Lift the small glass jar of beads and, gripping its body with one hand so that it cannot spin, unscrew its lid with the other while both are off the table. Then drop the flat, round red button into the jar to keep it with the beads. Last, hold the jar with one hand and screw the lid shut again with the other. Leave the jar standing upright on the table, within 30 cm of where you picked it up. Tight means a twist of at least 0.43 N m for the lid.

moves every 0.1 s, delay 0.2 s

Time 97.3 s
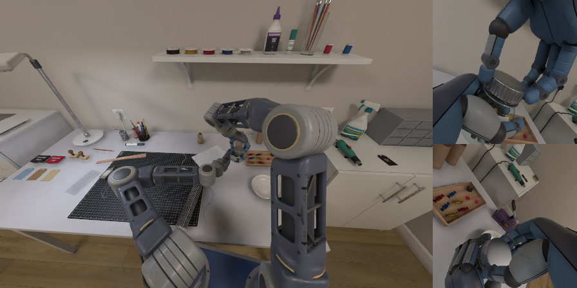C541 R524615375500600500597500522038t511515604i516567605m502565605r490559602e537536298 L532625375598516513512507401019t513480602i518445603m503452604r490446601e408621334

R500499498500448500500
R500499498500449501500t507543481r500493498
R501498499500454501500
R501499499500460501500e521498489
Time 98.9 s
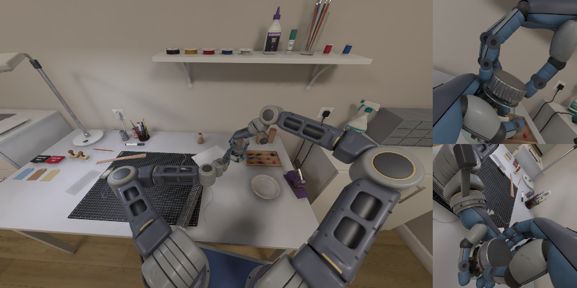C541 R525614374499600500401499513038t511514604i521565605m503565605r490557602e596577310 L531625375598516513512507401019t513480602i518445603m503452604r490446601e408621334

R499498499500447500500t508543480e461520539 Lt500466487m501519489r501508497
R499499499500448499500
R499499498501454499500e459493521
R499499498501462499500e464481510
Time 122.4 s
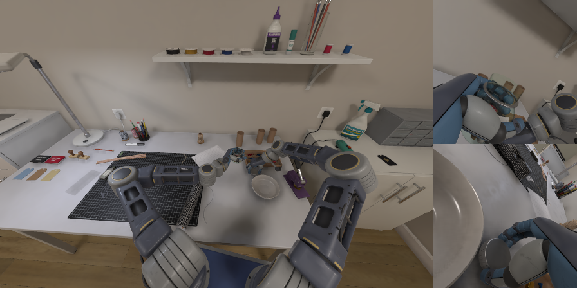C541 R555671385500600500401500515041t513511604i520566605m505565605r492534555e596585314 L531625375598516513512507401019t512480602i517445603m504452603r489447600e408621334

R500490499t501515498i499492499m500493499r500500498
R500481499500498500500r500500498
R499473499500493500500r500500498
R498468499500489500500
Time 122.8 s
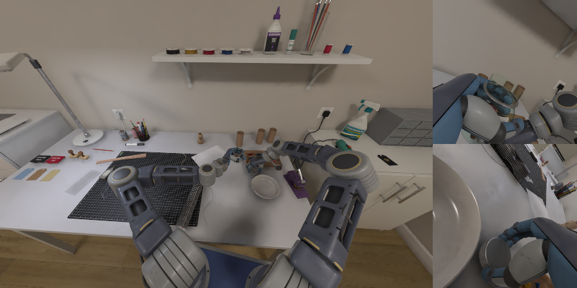C541 R555667385500600500401500514041t513512604i520566605m506565605r492534552e596583314 L531625375598516513512507401019t512480602i517445603m504452603r489447600e408621334

R497464499500485500500r500500498
R497460498500482500500
R497459498500482500500
R497459498500482500500r500501498
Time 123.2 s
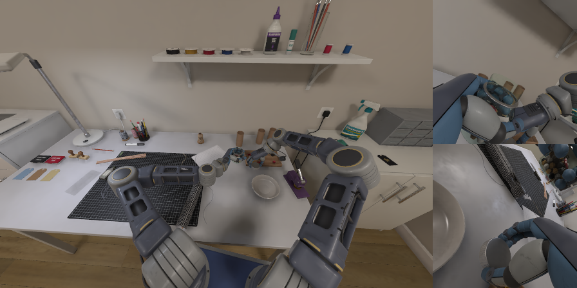C541 R554651384500600500400500492041t513512604i520566605m506565605r492534550e592578314 L531625375598516513512507401019t512480602i517445603m504452603r489447600e408621334

R497460498500481500500
R497460498500482500500
R496459498500482500500
R496460498500482500500r500501499
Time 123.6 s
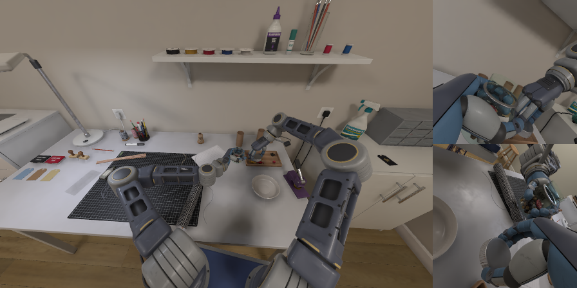C541 R552634384500600500406500465041t513512604i520566605m506565605r492535548e587574317 L531625375598516513512507401019t512480602i517445603m504452603r489447600e408621334

R495463497500482500500
R494466497500482499500
R492469496500482499500
R488473495500482500500
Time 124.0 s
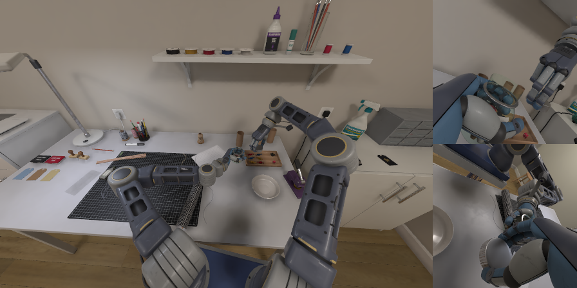C541 R550617383500600500420500441041t513512604i520566605m506565605r492536547e578572321 L531625375598516513512507401019t512480602i517445603m504452603r489447600e408621334

R483477492500482500500
R477480490500482500500
R471486488500482500500
R467493486500482500500e480490503
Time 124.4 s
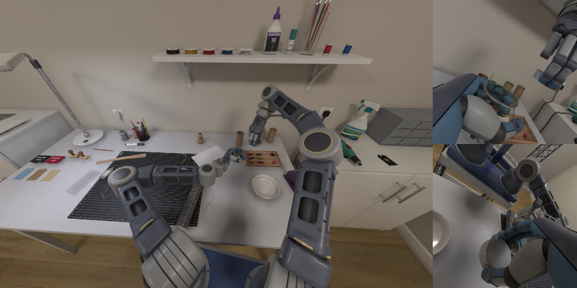C541 R543607381500600500439500421041t513512604i520566605m506565605r492536547e570569324 L531625375598516513512507401019t512480602i517445603m504452603r489447600e408621334

R466498486500482500500e479490502
R468501487500483500500e480493502
R477504490499488500500
R486506493500494500500
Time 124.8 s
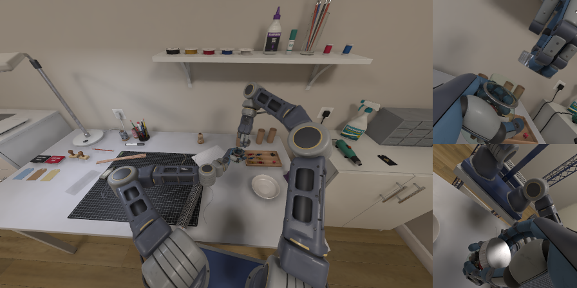C541 R528606376500600500463500407041t513512604i520566605m506565605r492536547e561565325 L531625375598516513512507401019t512480602i517445603m504452603r489447600e408621334

R493509496
R497510498
R500506499500500500500
hold
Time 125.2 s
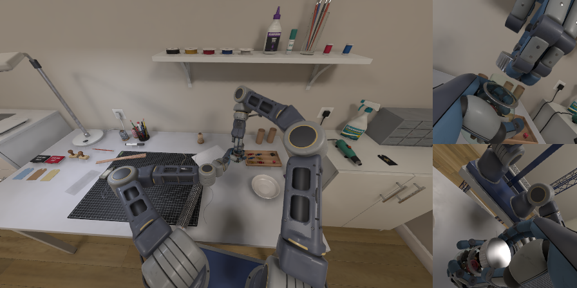C541 R524610374500600500468500405041t513512604i520566605m506565605r492536547e560565325 L531625375598516513512507401019t512480602i517445603m504452603r489447600e408621334

R500499499
hold
hold
hold
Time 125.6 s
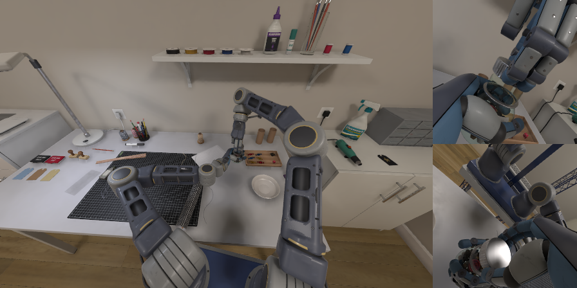C541 R524610374500600500468500405041t513512604i520566605m506565605r492536547e560565325 L531625375598516513512507401019t512480602i517445603m504452603r489447600e408621334

hold
hold
hold
R500501498503500501500
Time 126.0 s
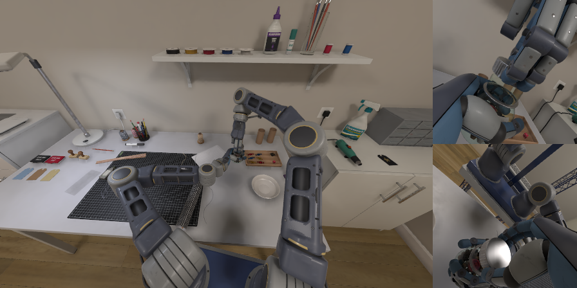C541 R524610374500600500468500405041t513512604i520566605m506565605r492536547e560565325 L531625375598516513512507401019t512480602i517445603m504452603r489447600e408621334

R500503496506500502500
R501504496505500502500
R501504498503500501500
R501502500502500500500
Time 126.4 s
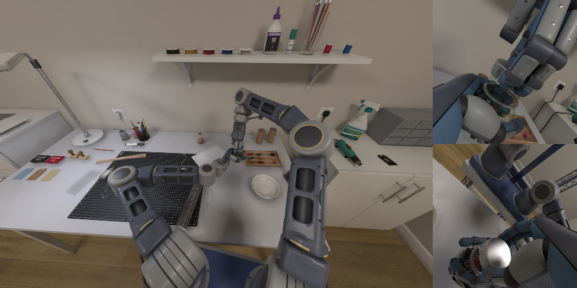C541 R524611373498600506468505405041t513512604i520566605m506565605r492536547e563563323 L531625375598516513512507401019t512480602i517445603m504452603r489447600e408621334

R500500502
R500500502498500500500
R501500501496500501500
R501501500495500502500
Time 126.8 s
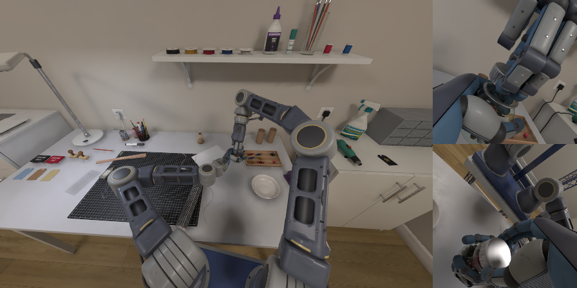C541 R524612374498600506468506405041t513512604i520566605m506565605r492536547e563564323 L531625375598516513512507401019t512480602i517445603m504452603r489447600e408621334

R501503500495500501500
R500504499497500501500
R499503498498500501500
hold
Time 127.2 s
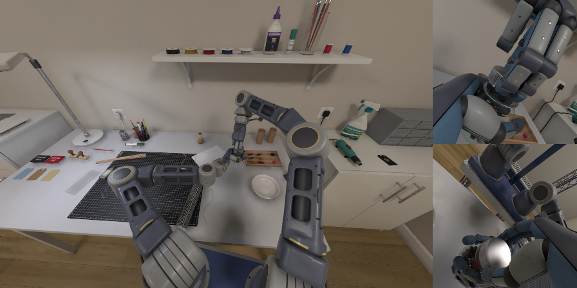C541 R524614374496600500468499405040t513512604i520566605m506565605r492536547e563567326 L531625375598516513512507401019t512480602i517445603m504452603r489447600e408621334

R500500499
hold
hold
hold
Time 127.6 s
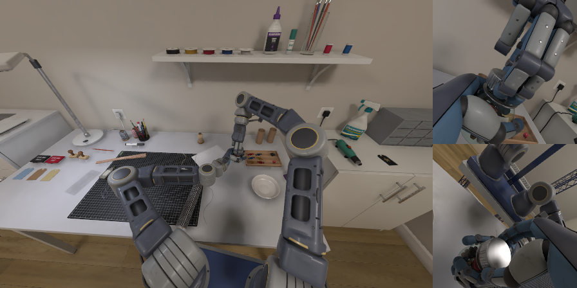C541 R524614374495600499468497405040t513512604i520566605m506565605r492536547e563568326 L531625375598515513512507401019t512480602i517445603m504452603r489446600e408621334

hold
hold
hold
hold
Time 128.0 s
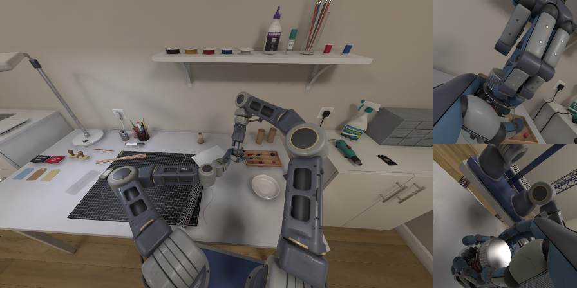C541 R524614374495600499468498405040t513512604i520566605m506565605r492536547e563568326 L531625375598515513512507401019t512480602i517445603m504452603r489446600e408621334

hold
hold
hold
hold
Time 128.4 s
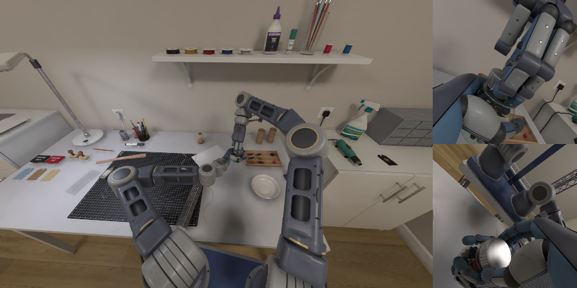C541 R524614374495600499468498405040t513512604i520566605m506565605r492536547e563568326 L531625375598515513512507401019t512480602i517445603m504452603r489446600e408621334

R500500499500507500500t503526494i499486498m499487496r500500501
R500500499499516500500t505540485i498479495m499480492
R500499499499526500500t505544482i498476494m499478491
R500500499499534499500t505545481i497475493m499478491
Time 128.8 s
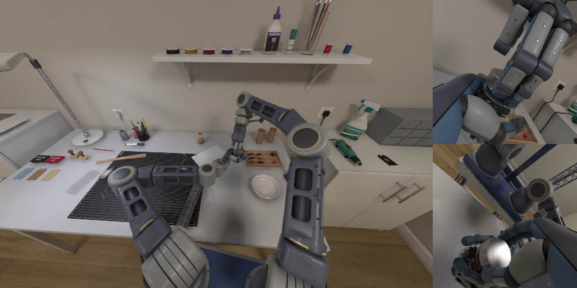C541 R524614374495600499457497410039t513513604i520565605m505564605r492536548e564567325 L531625375598515513512507401019t512480602i517445603m504452603r489446600e408621334

R501500499498543499500r500501499
R501500500498550500500
R500499500498553500500
R500499499498553500500
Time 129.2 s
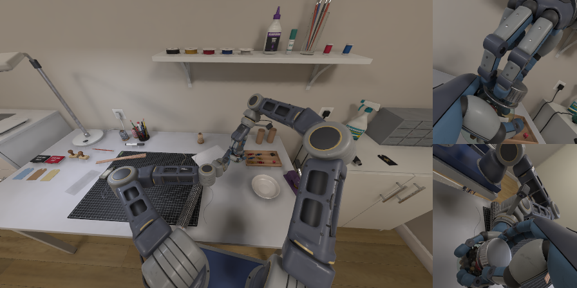C541 R524614375496600499412496453038t513513604i520565605m503564605r492536547e573558314 L531625375598515513512507401019t512480602i517445603m504452603r489447600e408621334

R500500499498553500500 Lt503465488i500510498r502509496
R500500500498553500500
R500500500498553500500
R501500499498552500500
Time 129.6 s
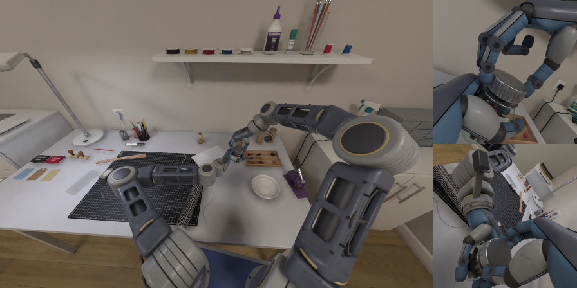C541 R524615375496600498405497532038t513513604i520565605m503563605r492537547e571543296 L531625375598515513512507401019t512481603i518445604m504452603r490446600e408621334

R501500499498548499500
R500501499498544499500
R500500499499539499500
R500500499499531499500
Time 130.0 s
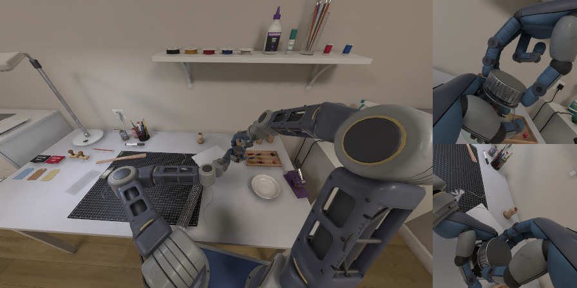C541 R525615375496600498452500588038t513513604i520565605m503563605r492537547e553531283 L532625375598515513512506401019t512481603i518445604m504452603r490446600e408621335

R500500499499525500500
R500500499499524500500
R500500499499524499500
R500500499499525499500
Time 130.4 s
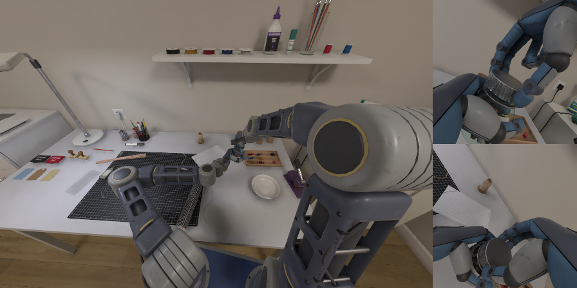C541 R525615375495600499493501600038t513513605i520565605m503563605r492537547e539528279 L532625375598515513512506401019t512481603i518445604m504452603r490446600e408621335

R500500499499525500500
R500500499499526500500
R500501499498527500500
R500501499498534500500t503544481m501478492
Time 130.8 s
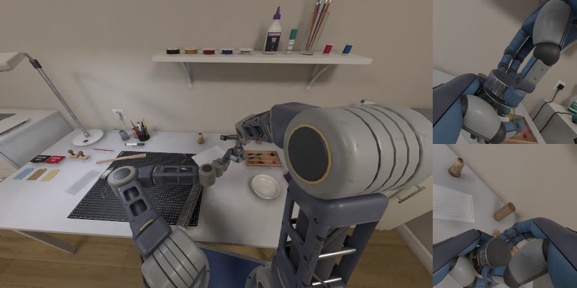C541 R525615375495600499530502595038t513513605i520565605m503563605r492537547e531528279 L531625375598515513512506401019t512481603i518445604m504452603r490447600e408621334

R500500498498542499500
R500500498498548499500
R500501499497551500500
R500501499497553500500 Lt502464486r501508497
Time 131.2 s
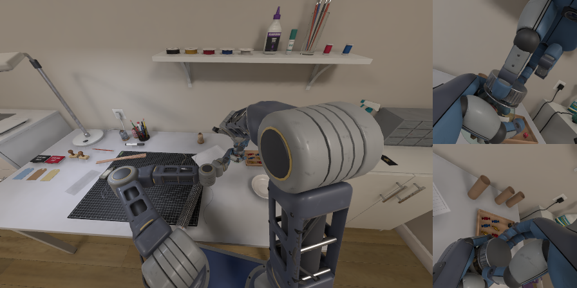C541 R525615374496600499579504562038t512513604i520565605m503564605r492537547e522531285 L532625375598516513512506401019t513481603i518445604m504453603r490447600e408621335

R499500498497554500500
R499500498498548500500
R499501498498539500500
R499500498498530500500
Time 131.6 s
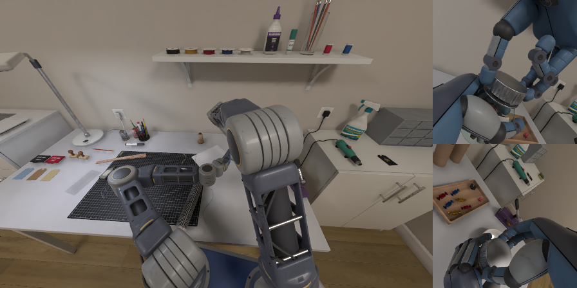C541 R525615374496600500599504489038t511513604i520565605m504564605r492537547e513540299 L531625375598516513512507401019t512481603i518445604m504452603r490446600e408620334

R500500499498524500500
R500500499499519501500
R500500499500516501500
R499500498500513501500t510544481m500477491
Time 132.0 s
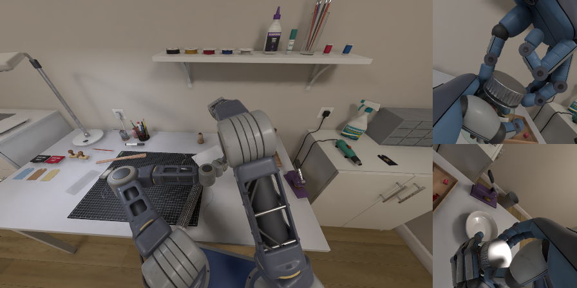C541 R525615374496600499588503452038t507514604i520564605m504564605r492537547e511546307 L531625375598516513512507401019t512481603i518445604m504452603r490446600e408621334

R499500498499511501500 Lt505465487r500508497
R499500498499509501500t514544481
R499500499500508501500
R499499498500506501500t517544481
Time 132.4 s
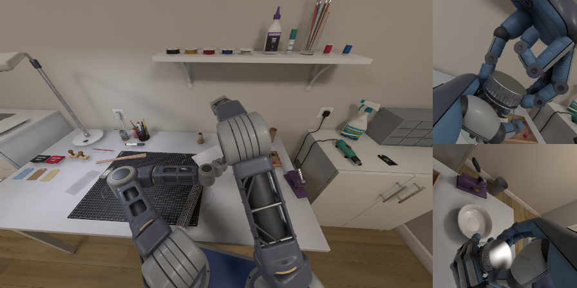C541 R525615374496600499578502438037t503514603i521563605m506565605r492537547e511549310 L531625375598516512511507401019t511481603i518446604m504453603r490446600e408621334

Rt519544481m498476491
hold
Rt521544480i496476493
hold
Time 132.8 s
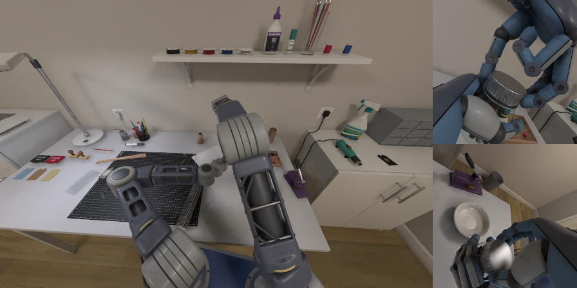C541 R525615374496600499575502434037t503514603i521563605m507565605r492537547e511550311 L531625375598516512511507401019t511481603i518446604m504453603r490446600e408621334

L500499499500500500500
Rt521545479i495476492
R500500499
Rt521545478
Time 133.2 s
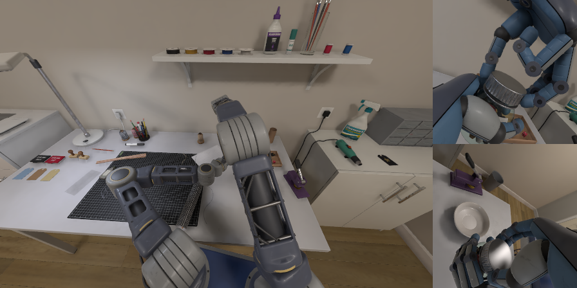C541 R525615374496600499576502435037t505514604i522563605m507565605r492537547e511550311 L531625375598516510509508401019t512481603i518445604m504453603r490446600e407621333

L500499499500500500500
Lt506465486i499510497r501508497
hold
hold
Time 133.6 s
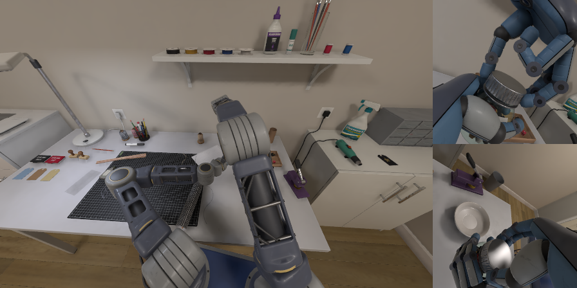C541 R525615374496600499576502435037t506514604i521563605m507565605r492537547e511549311 L531625375598516508507508401019t512481603i518446603m504453603r490447600e407620333

hold
Rt520542482i495478493m497478492 Lt502480495i500505499m500510495r500504498
Rt520538485i495479494m497480493 Lt500498500i500501500m500501500r500501500
Rt521536487i496481495m498482494 Lt500501500i500498500m500498500r500498500
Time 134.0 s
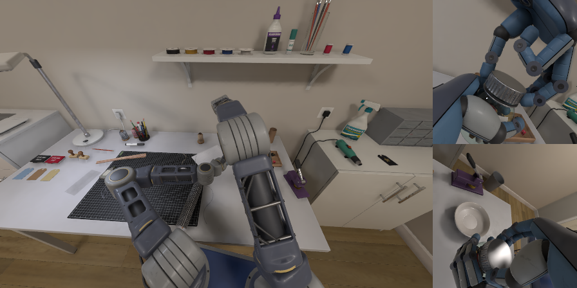C541 R525615374496600499576502435038t507513604i521563605m507565605r492537547e511549311 L531625375598516508507508401019t513481602i518446603m504453603r490448600e407620333

Rt520534488i497483495m499483494 Lt500502500i500496500m500496500r500495500
Rt513531490i498484496m500487496 Lt500507501i500490501m501485501r500488501
Rt499527493i499485497m500491498 Lt500515501i500481501m501478501r500483502
Rt493526494i500484497m501492498 Lt500513501i500480501m500477500r500485502
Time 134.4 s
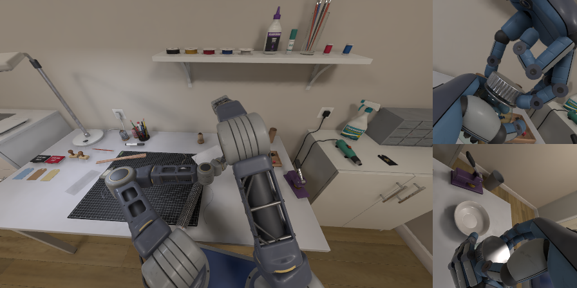C541 R524615374495600498575503434037t528513604i517565605m504560604r492537547e511550311 L531625375598516509508507401029t513485603i518440603m504447604r490442600e407620333

Rt490525495 Lt500505501i500483500m499486500
Rt490526494 Li500497501m499495501r500496500
Li500505501m500500501r500498500
Rt494527493i500484497 L498499499500498500500t500509500i500497500m500491500r500489500
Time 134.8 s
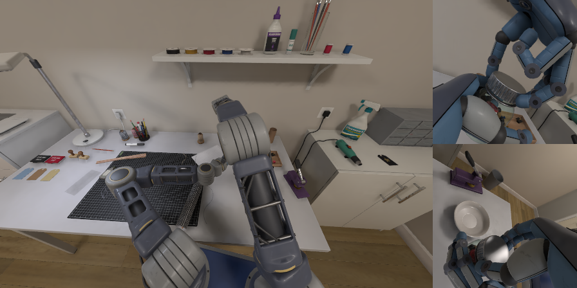C541 R525615374495600499575503434038t521512604i517565605m504562605r492537547e511550311 L531625375598516510509507401061t513496604i518419605m503425605r490428602e407620333

L493499499499497500500i500494500m500491500r500489500
L488500498
Rt497527493m501488496 L485500497
L484501497
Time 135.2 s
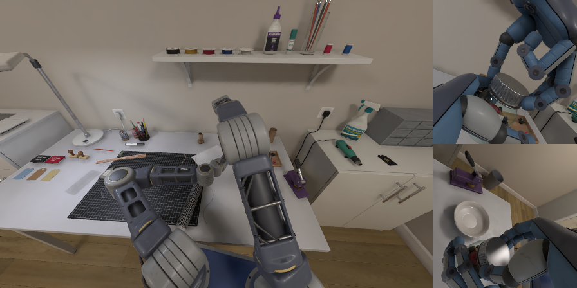C541 R525615374495600499575503434039t516513605i518565605m504563605r492537547e511550311 L528625375598516512511506401075t513504604i518417605m503417605r490417602e405620331

L483502497
R500500503500499500500 L479503496
R501504512501497500500 L470505494
R503508524501494499500 L462507493
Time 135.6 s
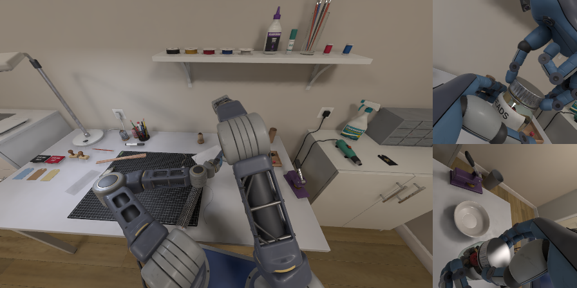C541 R525615375495600499575503434039t512513604i519565605m505564605r492537547e511550312 L520626374598516512511506401076t513505604i518416605m503417605r490416602e398620323

R504512535501491499500 L457509493
R504516543500489499500 L455510493
R505518546501488499500 L454510492
R505523544501487499500 L457509492
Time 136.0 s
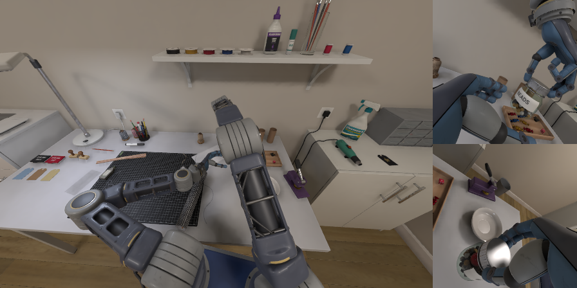C541 R526621390497600499583502444039t512512604i519565605m505564605r492537547e511562323 L501630372598516512511507401076t513505604i518416605m503417605r490416602e387622302

R504529540501487499500 L462508494
R503536530501487499500 L470507495
R502541515502488499500 L481503496
R500540504502490499500 L491501498
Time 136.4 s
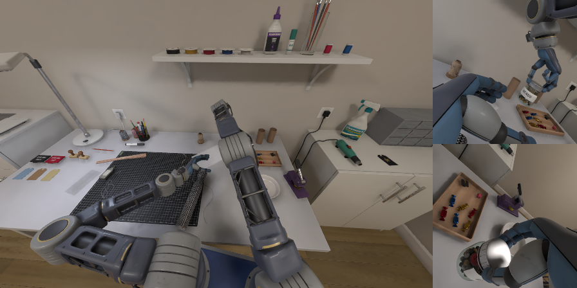C541 R529634407499600499592501461039t512512604i519565605m505564605r492537547e513582335 L485634369598516512511506401076t513505604i518416605m503417605r490416602e382624283

R500535500 L497500499
R500528499
R501519498500500500500
R500512499
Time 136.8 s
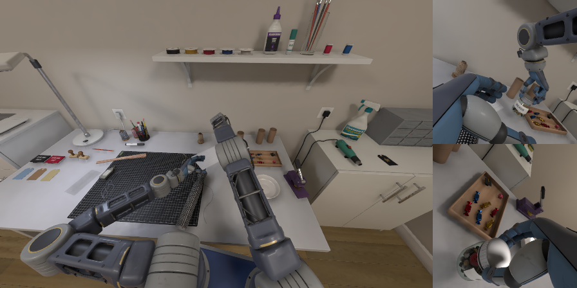C541 R529651408500600500595500469039t512512604i519565605m505564605r492537547e511585335 L482635369598516512511506401076t513505604i518416605m503417605r490416602e381624281

R500509499
R500505499
R501501499 L500499499
hold
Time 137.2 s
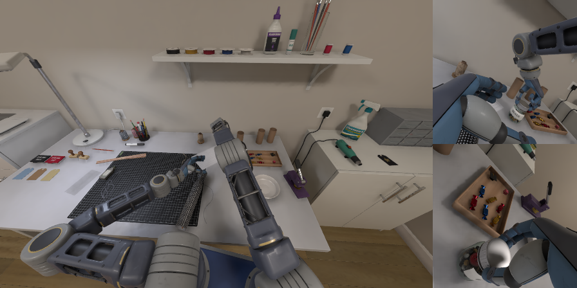C541 R529655408500600500595500469039t512512604i519565605m505564605r492537547e510587336 L482635369598516512511506401076t513505604i518416605m503417605r490416602e381624281

hold
hold
Rt502525494i500486497m500488497
Rt501511499i500494499m500495499
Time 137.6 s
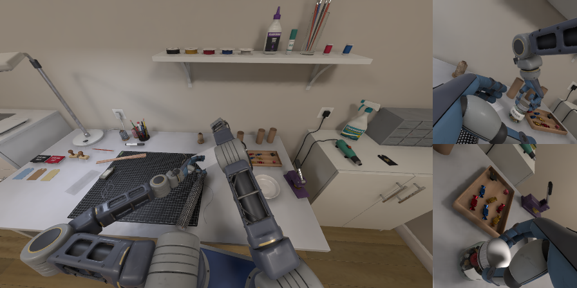C541 R529655408500600500595500470039t512512604i519565605m505564605r492537547e510587336 L482635369598516512511506401076t513505604i518416605m503417605r490416602e381624281

Rt500499500i500501500m500501500
Rt500498500i499503500m500503500
Rt500497499i499505500m500505500
R500500499t500493499i499509500m500509500r500499503
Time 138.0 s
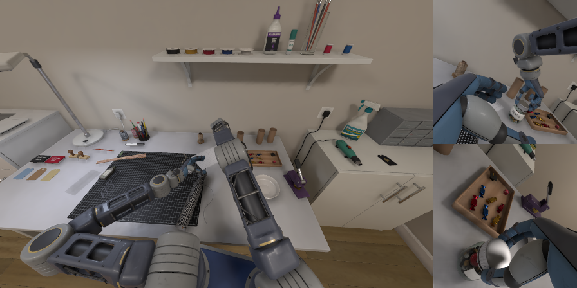C541 R529655408500600500595500469043t512510605i519566605m505565605r492537547e510587336 L482635369598516512511506401076t513505604i518416605m503417605r490416602e381624281

Rt501494500i500506500m500507500r500499504
Rt501497500i501502500m500503500r500499504
Rt501498500i501502500m500503500r500499504
R501493499t500491500i501510500m500511500r500499504
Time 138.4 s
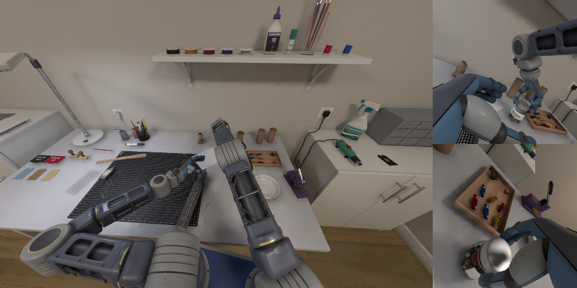C541 R529656408500600500595500469056t512504604i519573605m505573605r492536550e510588336 L482635369598516512511506401076t513505604i518416605m503417605r490416602e381624281

R501486499r500499504
R500481499
R500479499
R500475499
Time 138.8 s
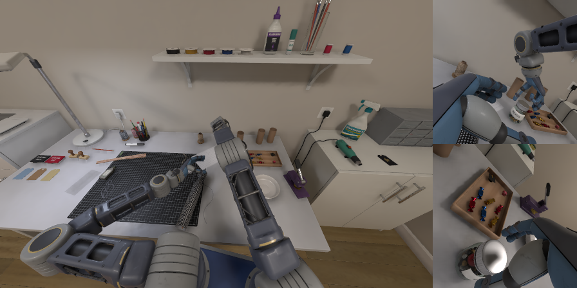C541 R529651408500600500595500470075t512495604i520583606m505583605r492534555e511585335 L482635369598516512511506401076t513505604i518416605m503417605r490416602e381624281

R501470499
R501472499
R500480499
R500488499
